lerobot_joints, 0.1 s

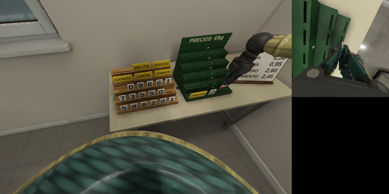R joints 125 51 50 105 -71 -74 -76, 724 -306 133, -2 0 -100, -86 -50 1, 4. Torso joints 541. Base. Head 18 53. Camera 121 22 602, 57 19 -80, 31 -95 0
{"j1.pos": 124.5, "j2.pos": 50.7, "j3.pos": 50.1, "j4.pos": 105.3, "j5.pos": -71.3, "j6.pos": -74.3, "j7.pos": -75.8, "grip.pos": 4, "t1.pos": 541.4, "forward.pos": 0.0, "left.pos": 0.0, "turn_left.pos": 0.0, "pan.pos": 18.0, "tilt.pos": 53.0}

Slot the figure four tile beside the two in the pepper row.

{"j1.pos": 122.8, "j2.pos": 50.8, "j3.pos": 48.9, "j4.pos": 105.0, "j5.pos": -73.2, "j6.pos": -71.9, "j7.pos": -76.1, "grip.pos": 0, "t1.pos": 541.4, "forward.pos": 0.0, "left.pos": 0.0, "turn_left.pos": 0.0, "pan.pos": 18.1, "tilt.pos": 52.9}
